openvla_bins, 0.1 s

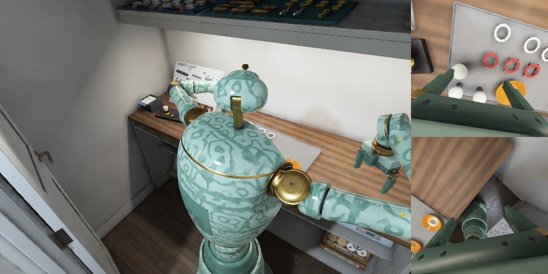R 560 135 833, 9 78 62, 25 58 -77, 110. L 156 -108 1417, 10 78 62, 74 36 -57, 110. Base. Camera 1772, -10 -77 -63

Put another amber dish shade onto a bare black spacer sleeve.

128 128 128 128 128 128 255 142 135 118 129 131 131 255 128 128 128
